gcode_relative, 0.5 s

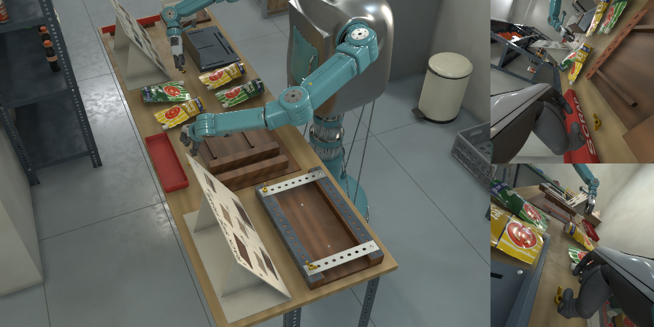R 483 -423 884, -7 14 -99, 40 91 10, 18, tips 17 24 106, 17 70 108, 6 43 74. L 628 125 929, 24 -5 -97, -12 99 -8, 11, tips 18 -29 106, 17 -65 108, 6 -43 74. Base. Camera 915 1458 2178, -25 -67 -70, -93 38 -3

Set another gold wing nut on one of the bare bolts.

T1 G91 G1 X-0.4 Y-1.3 Z-2.3 A0.1 B0.3 C0.3 S17.6
T2 G91 G1 X3.9 Y-6.1 Z-11.0 A0.0 B0.2 C-0.1 S10.7
